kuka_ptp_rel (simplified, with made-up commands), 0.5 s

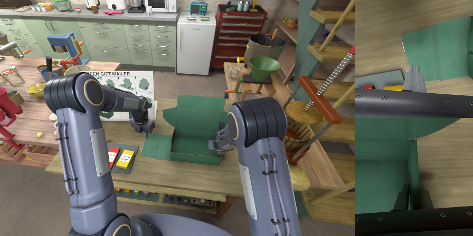R joints -37 60 -31 104 -76 6 86, 545 -107 24, 47 -8 -88, 10 -98 15, 18. L joints 2 41 -10 92 -19 46 -8, 506 280 75, 0 0 -100, -21 -98 0, 0. Torso joints 526. Base. Head 11 47. Camera 51 18 740, 67 14 -73, 20 -98 0

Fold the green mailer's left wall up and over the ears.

R: PTP_REL {A1 -0.10, A2 0.08, A3 -0.14, A4 0.02, A5 0.04, A6 -0.13, A7 0.05}
R: GRIP(15.1)
L: PTP_REL {A1 2.92, A2 5.01, A3 -3.70, A4 -1.16, A5 3.26, A6 -5.39, A7 8.63}
